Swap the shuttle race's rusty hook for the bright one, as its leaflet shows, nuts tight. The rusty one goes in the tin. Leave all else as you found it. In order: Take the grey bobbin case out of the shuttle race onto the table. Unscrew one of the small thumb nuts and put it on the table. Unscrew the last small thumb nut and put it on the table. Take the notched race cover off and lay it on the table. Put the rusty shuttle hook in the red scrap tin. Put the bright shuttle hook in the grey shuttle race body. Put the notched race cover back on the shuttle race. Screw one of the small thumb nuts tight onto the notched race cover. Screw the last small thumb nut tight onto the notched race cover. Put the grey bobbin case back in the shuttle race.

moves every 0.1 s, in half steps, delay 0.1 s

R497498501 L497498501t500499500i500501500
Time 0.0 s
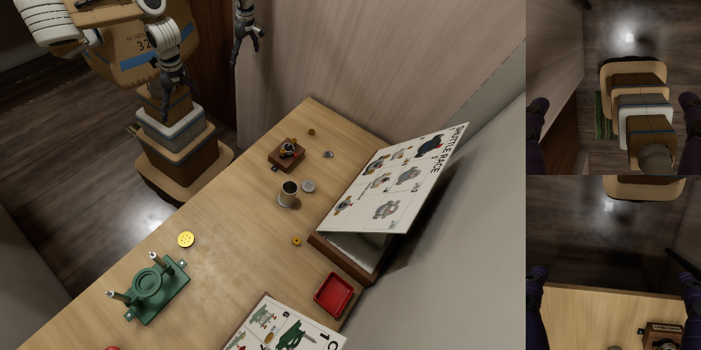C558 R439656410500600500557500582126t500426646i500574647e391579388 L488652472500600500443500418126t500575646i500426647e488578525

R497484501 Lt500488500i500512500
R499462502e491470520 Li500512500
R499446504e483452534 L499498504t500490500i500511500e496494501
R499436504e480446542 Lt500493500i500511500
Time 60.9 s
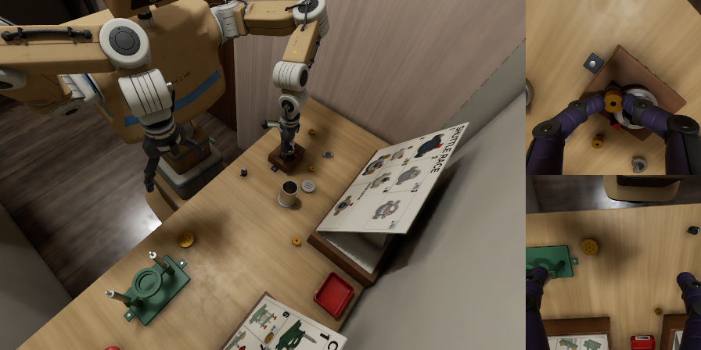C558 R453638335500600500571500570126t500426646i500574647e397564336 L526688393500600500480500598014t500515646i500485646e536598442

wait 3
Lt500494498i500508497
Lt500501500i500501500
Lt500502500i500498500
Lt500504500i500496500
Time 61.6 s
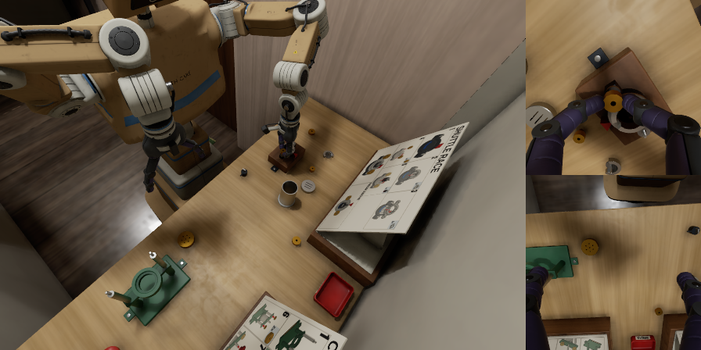C558 R453638335500600500571500570126t500426646i500574647e397564336 L526688393500600500471500596017t500517646i500484646e536599442

Lt500504500i500496500
L497496501
Lt500502500i500498500
hold
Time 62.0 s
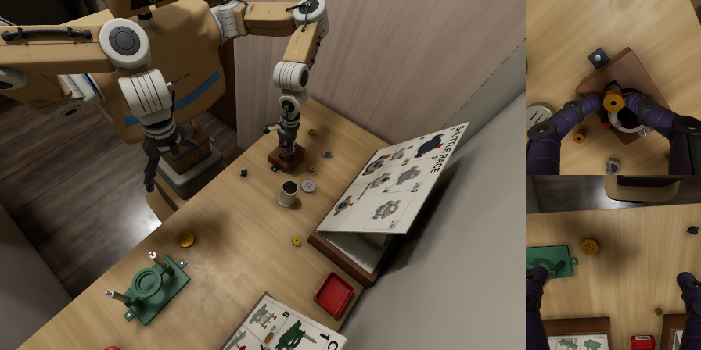C558 R453638335500600500571500570126t500426646i500574647e397564336 L526688393500600500471500596025t500521646i500480646e536599442

L497498501500524500500i500499500e496492499
L497498501500568500500
L499496502500600500500
L499496502500610500500
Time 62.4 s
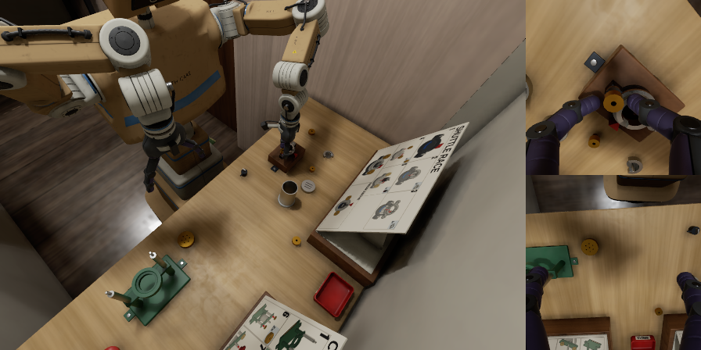C558 R453638335500600500571500570126t500426646i500574647e397564336 L526688393500600500504500600026t500522646i500479646e535597442

L497498501500608500500e489482494
L497498501500612500500
L499496502500612500500
L499498504500610500500e489482496
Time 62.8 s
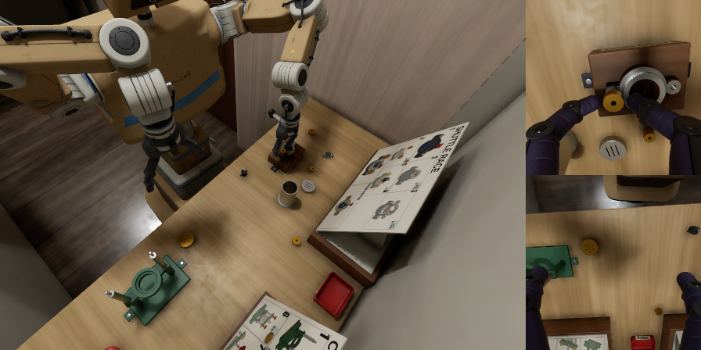C558 R453638335500600500571500570126t500426646i500574647e397564336 L526688393500600500577500564026t500522646i500479646e533593441

L497498501500610500500
L497496501500610500500e495496496
L499496502498612499500
L499498502500610500500e503504499
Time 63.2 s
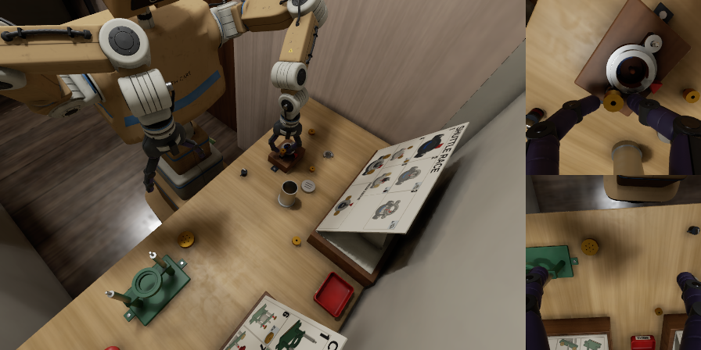C558 R453638335500600500571500570126t500426646i500574647e397564336 L526688393500600500597500477026t500522646i500479646e531590441

L497498501500610500500
L497498501500608500500e499502497
L499496502500610500500
L499496502500612500500e501504498
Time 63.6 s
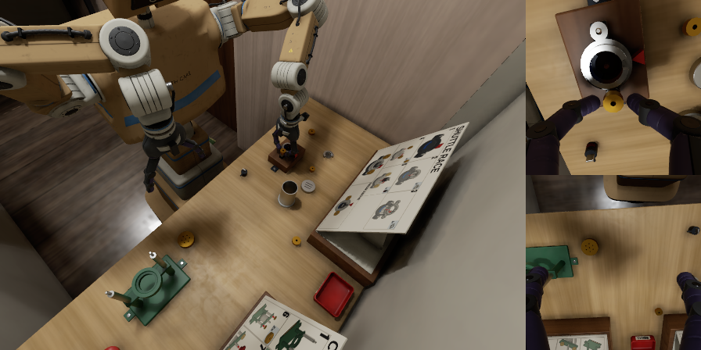C558 R453638335500600500571500570126t500426646i500574647e397564336 L526688393500600500558500418026t500522646i500479646e531590441

L497498501498612499500
L497498501498612499500e503506499
L499496502500608500500
L499498502500608500500e499502496
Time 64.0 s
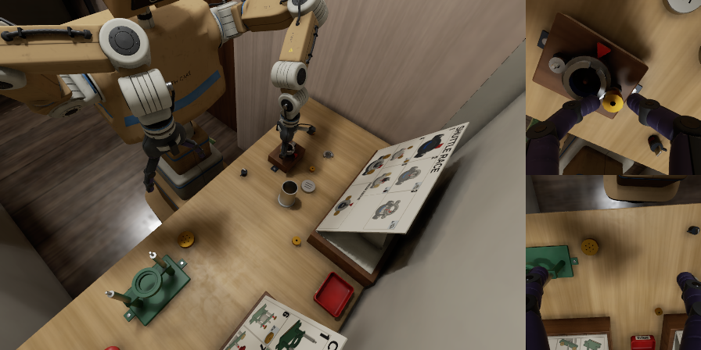C558 R453638335500600500571500570126t500426646i500574647e397564336 L526688392500600500478500403026t500522646i500479646e531590441

L497498501500610500500e501502498
L497498501500610500500e501504498
L499498502500612500500e501504498
L499496502498612499500
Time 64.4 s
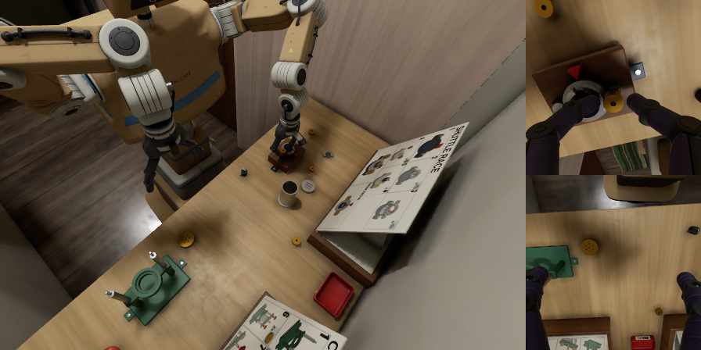C558 R453638335500600500571500570126t500426646i500574647e397564336 L526688393500600500413500450026t500522646i500479646e531590441

L497496501498586499500
L497498501500542500500
hold
hold
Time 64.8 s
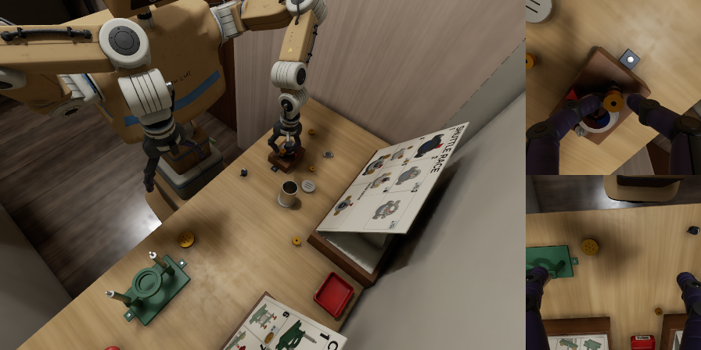C558 R453638335500600500571500570126t500426646i500574647e397564336 L526688393500600500400500498026t500522646i500479646e531589441

hold
Lt500495500i500504500
hold
Lt500495500i500504500
Lt500499500i500505500
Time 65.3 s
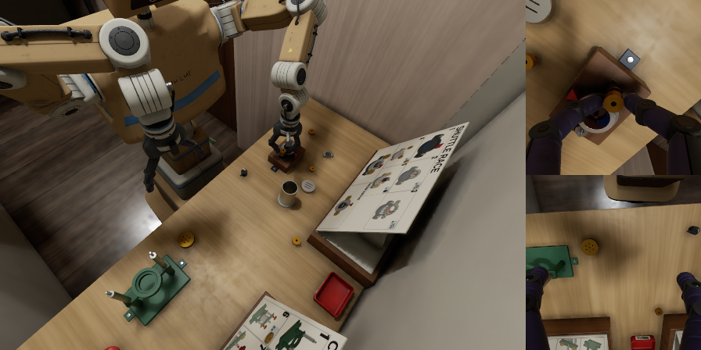C558 R453638335500600500571500570126t500426646i500574647e397564336 L526688393500600500400500498018t500518646i500483647e531589441

hold
Lt500496499i500504499
Lt500491497i500509496
Lt500487495i500515493
L497496501500474500500
L499496502500430500500t500488495i500515494
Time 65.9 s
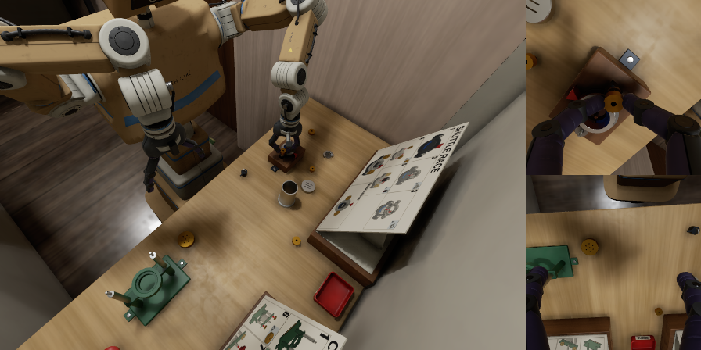C558 R453638335500600500571500570126t500426646i500574647e397564336 L526688393500600500400500490015t500516646i500484646e531589441

L499496502500402500500
L499496502500392500500
L499496502500390500500
L499496502501388498500
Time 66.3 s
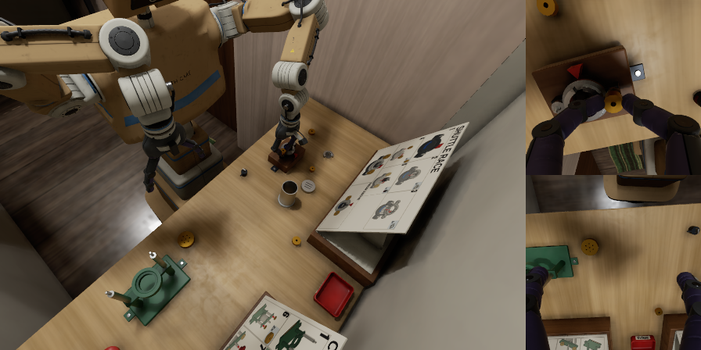C558 R453638335500600500571500570126t500426646i500574647e397564336 L526688393500600500435500424015t500516646i500485646e534593442

L497496501500386500500
L497496501500388500500e505516498
L499496502500390500500
L497496501500388500500
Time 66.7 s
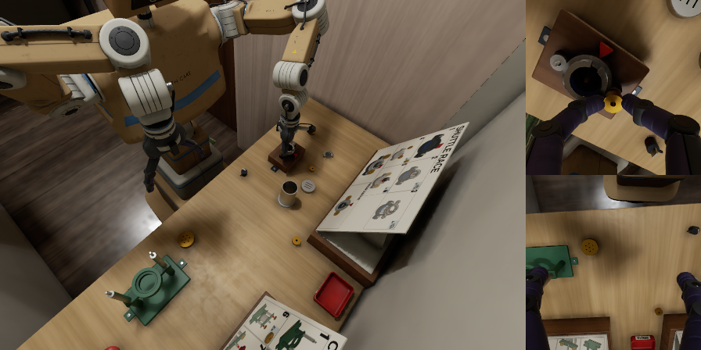C558 R453638335500600500571500570126t500426646i500574647e397564336 L526688393500600500513500401015t500516646i500484646e535597442

L497498501500388500500e499504496
L499496502500390500500
L499496502500392500500e497498497
L497496501502388501500e496498494
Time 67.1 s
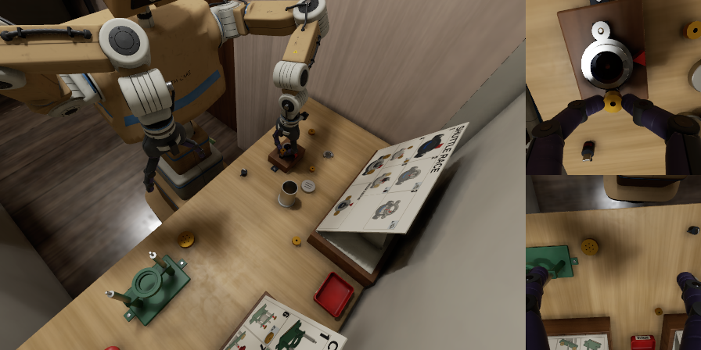C558 R453638335500600500571500570126t500426646i500574647e397564336 L526688393500600500576500435015t500515646i500484646e536598442

L497496501502390501500
L497498501500390500500e499500497
L497496501500388500500
L497496501500388500500e498496499
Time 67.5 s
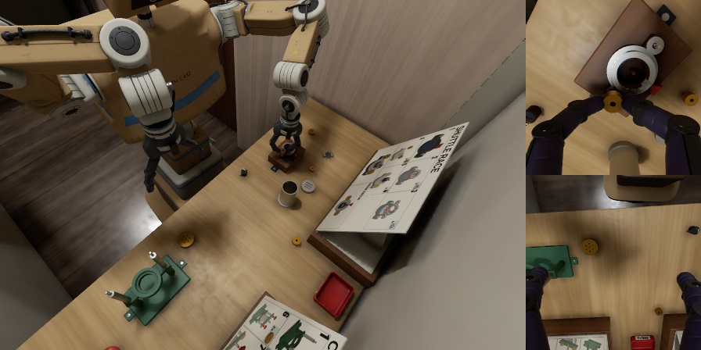C558 R453638335500600500571500570126t500426646i500574647e397564336 L526688393500600500597500523015t500516646i500484646e536598442

L499498502500390500500
L497496501500388500500e501504498
L497496501500388500500e497498497
L499498502500390500500
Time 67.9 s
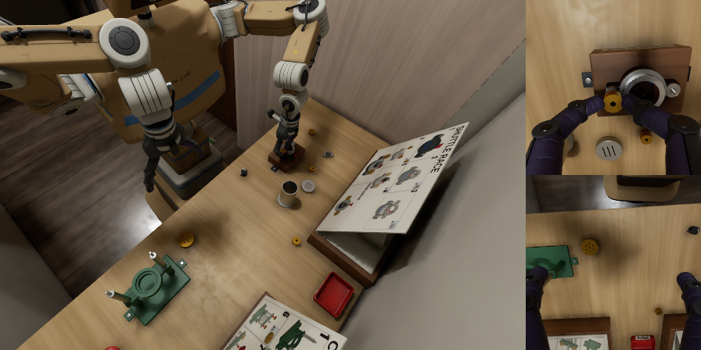C558 R453637335500600500571500570126t500426646i500574647e397564336 L526688393500600500558500582015t500516646i500484646e536598442

L499496502500388500500e499500497
L499496502500388500500e497496497
L497498501500414500500
L497498501500458500500
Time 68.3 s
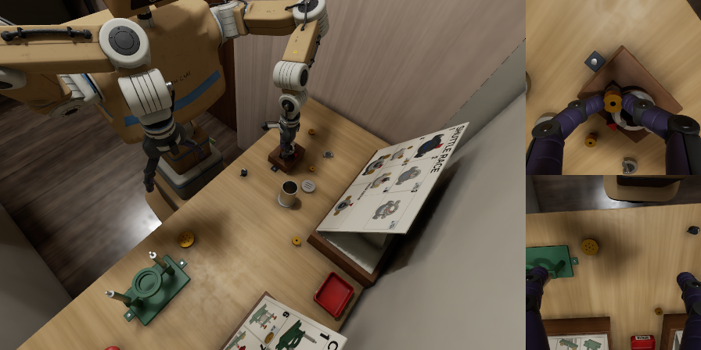C558 R453638335500600500571500570126t500426646i500574647e397564336 L526688393500600500476500597015t500516646i500484646e536598442

L499496502
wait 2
Lt500495498i500508497
Lt500499500i500501500
Lt500502500i500498500
Lt500504500i500496500
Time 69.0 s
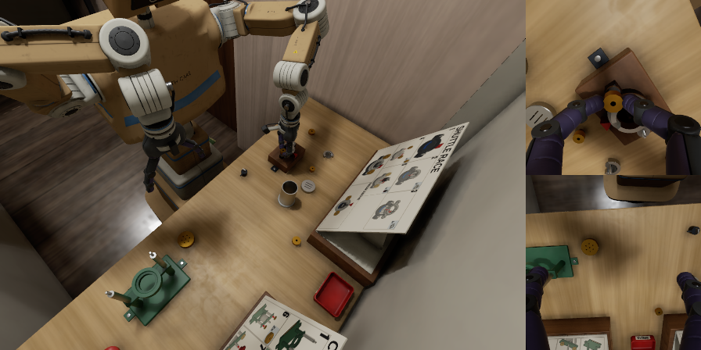C558 R453638335500600500571500570126t500426646i500574647e397564336 L526687393500600500471500596018t500517646i500483646e536598442

Li500496500
L497498501t500503500
hold
hold
L497498501500526500500t500501500
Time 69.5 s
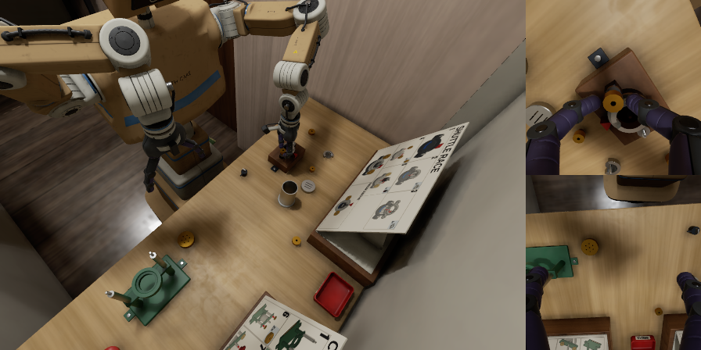C558 R453638335500600500571500570126t500426646i500574647e397564336 L526688393500600500471500596025t500521646i500479646e536598442

L497498501500570500500
L499496502500600500500i500499500e491484495
L497496501500610500500
L497496501500610500500
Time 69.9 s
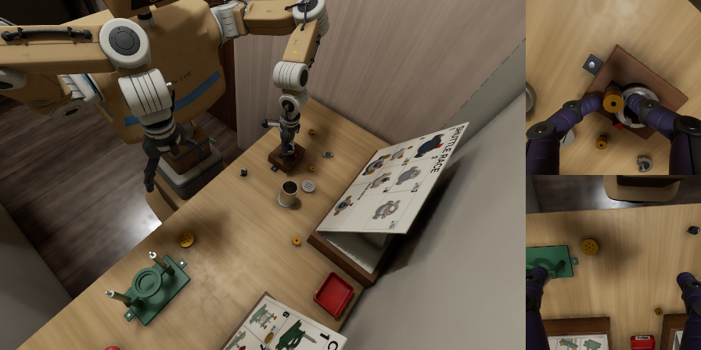C558 R453638335500600500571500570126t500426646i500574647e397564336 L526688393500600500515500599026t500522646i500479647e535596442

L497498501498610499500e489482496
L499498502498610499500
L499496504500610500500
L497496501500610500500
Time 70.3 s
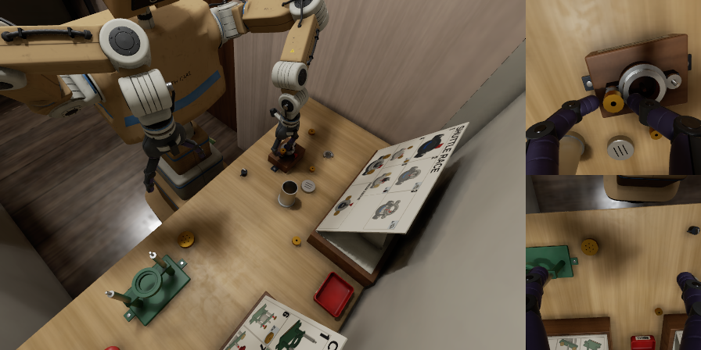C558 R453638335500600500571500570126t500426646i500574647e397564336 L526688393500600500583500556027t500522646i500478647e533592441

L497498501500610500500
L497498501500612500500e496496494
L499498502500610500500e501504496
L499498502498608499500
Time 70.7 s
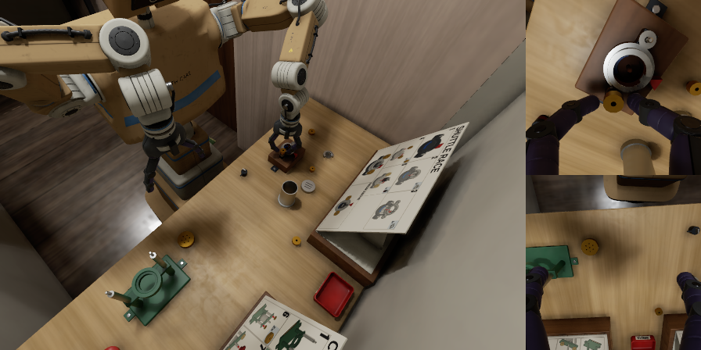C558 R453637335500600500571500570126t500426646i500574647e397564336 L526688393499600500594501466027t500522646i500478647e532590441

L499496502498610499500e501504498
L497496501500612500500
L497498501501610498500e498502495
L499496502499612497500
